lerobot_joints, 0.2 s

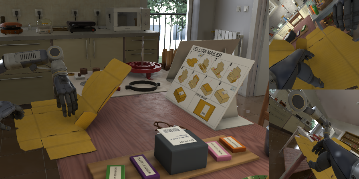R joints -29 -28 6 103 88 -29 -93, 330 11 794, 37 49 -79, 48 63 61, 31, tips 15 24 124, 21 70 126, 4 70 125, -13 70 122, -27 73 109. L joints 10 35 -19 63 46 -86 -74, 527 89 789, 0 0 -100, -14 99 0, 94, tips 15 7 124, 21 -101 125, 4 -101 125, -13 -101 122, -27 -98 106. Torso joints 581. Base. Camera 391 -1042 1219, 36 89 -30, 93 -37 1
{"right_j1.pos": -29.0, "right_j2.pos": -28.4, "right_j3.pos": 6.2, "right_j4.pos": 103.3, "right_j5.pos": 88.5, "right_j6.pos": -29.1, "right_j7.pos": -93.5, "right_grip.pos": 32, "right_thumb_x.pos": 15.3, "right_thumb_y.pos": 23.7, "right_thumb_z.pos": 124.3, "right_index_x.pos": 21.2, "right_index_y.pos": 70.1, "right_index_z.pos": 125.9, "right_middle_x.pos": 3.8, "right_middle_y.pos": 69.7, "right_middle_z.pos": 125.4, "right_ring_x.pos": -12.7, "right_ring_y.pos": 70.3, "right_ring_z.pos": 122.0, "right_little_x.pos": -27.2, "right_little_y.pos": 72.6, "right_little_z.pos": 108.7, "left_j1.pos": 9.9, "left_j2.pos": 34.6, "left_j3.pos": -18.7, "left_j4.pos": 63.3, "left_j5.pos": 46.3, "left_j6.pos": -86.2, "left_j7.pos": -74.3, "left_grip.pos": 97, "left_thumb_x.pos": 14.9, "left_thumb_y.pos": 7.5, "left_thumb_z.pos": 124.3, "left_index_x.pos": 21.4, "left_index_y.pos": -101.4, "left_index_z.pos": 125.3, "left_middle_x.pos": 3.8, "left_middle_y.pos": -100.7, "left_middle_z.pos": 125.2, "left_ring_x.pos": -12.7, "left_ring_y.pos": -101.3, "left_ring_z.pos": 121.7, "left_little_x.pos": -27.4, "left_little_y.pos": -97.5, "left_little_z.pos": 105.8, "t1.pos": 581.4, "forward.pos": 0.0, "left.pos": 0.0, "turn_left.pos": 0.0}

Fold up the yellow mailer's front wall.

{"right_j1.pos": -27.6, "right_j2.pos": -27.5, "right_j3.pos": 6.5, "right_j4.pos": 99.7, "right_j5.pos": 94.6, "right_j6.pos": -31.4, "right_j7.pos": -100.8, "right_grip.pos": 33, "right_thumb_x.pos": 15.4, "right_thumb_y.pos": 23.6, "right_thumb_z.pos": 124.3, "right_index_x.pos": 21.3, "right_index_y.pos": 70.5, "right_index_z.pos": 125.9, "right_middle_x.pos": 3.9, "right_middle_y.pos": 69.7, "right_middle_z.pos": 125.2, "right_ring_x.pos": -12.7, "right_ring_y.pos": 71.0, "right_ring_z.pos": 122.0, "right_little_x.pos": -27.3, "right_little_y.pos": 73.2, "right_little_z.pos": 108.7, "left_j1.pos": 9.8, "left_j2.pos": 34.2, "left_j3.pos": -18.7, "left_j4.pos": 62.3, "left_j5.pos": 46.3, "left_j6.pos": -85.1, "left_j7.pos": -75.1, "left_grip.pos": 97, "left_thumb_x.pos": 15.0, "left_thumb_y.pos": 7.4, "left_thumb_z.pos": 124.3, "left_index_x.pos": 21.3, "left_index_y.pos": -101.3, "left_index_z.pos": 125.3, "left_middle_x.pos": 3.9, "left_middle_y.pos": -100.9, "left_middle_z.pos": 125.2, "left_ring_x.pos": -12.7, "left_ring_y.pos": -101.5, "left_ring_z.pos": 121.7, "left_little_x.pos": -28.2, "left_little_y.pos": -100.5, "left_little_z.pos": 104.1, "t1.pos": 581.3, "forward.pos": 0.1, "left.pos": 0.0, "turn_left.pos": 0.0}
